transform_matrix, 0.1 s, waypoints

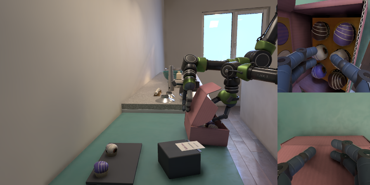R 597 0 132, 9 21 -97, 13 -97 -19, 26, tips 0 -23 145, 12 22 147, -12 19 146. L 485 -17 90, 62 1 -78, -78 -3 -62, 24, tips 0 21 146, 12 -20 147, -12 -20 146. Base. Camera 608 979 394, 22 -96 -18, -98 -21 -4
right matrix: 0.988 0.126 0.094 0.597 0.105 -0.973 0.205 0.000 0.117 -0.193 -0.974 0.132; gripper: 0.026; thumb: 0.000 -0.023 0.145; index: 0.012 0.022 0.147; middle: -0.012 0.019 0.146
left matrix: 0.031 -0.781 0.624 0.485 -1.000 -0.028 0.014 -0.017 0.007 -0.624 -0.781 0.090; gripper: 0.024; thumb: 0.000 0.021 0.146; index: 0.012 -0.020 0.147; middle: -0.012 -0.020 0.146
base: 0.000 0.000 0.000

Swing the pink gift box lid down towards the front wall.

right matrix: 0.991 0.120 0.063 0.602 0.105 -0.973 0.206 0.000 0.086 -0.198 -0.977 0.128; middle: -0.012 0.018 0.146
left matrix: 0.030 -0.801 0.598 0.488 -0.999 -0.030 0.009 -0.016 0.011 -0.598 -0.801 0.088; gripper: 0.027; thumb: 0.000 0.024 0.146
base: 0.000 0.000 0.001
